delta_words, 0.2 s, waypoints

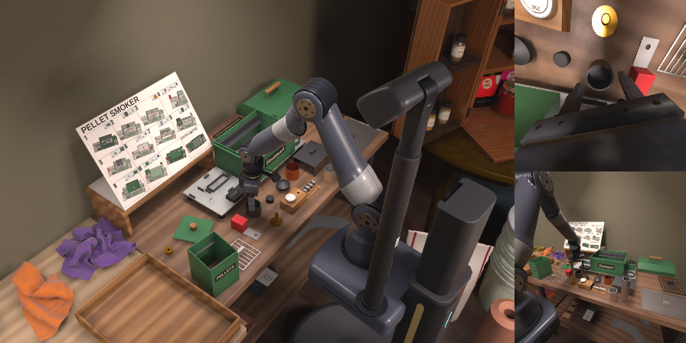R -30 1212 1215, 0 100 1, -13 1 -99, 66. Base. Camera 1278, -1 66 75, 100 1 0

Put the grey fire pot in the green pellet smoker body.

R down 12 away 1
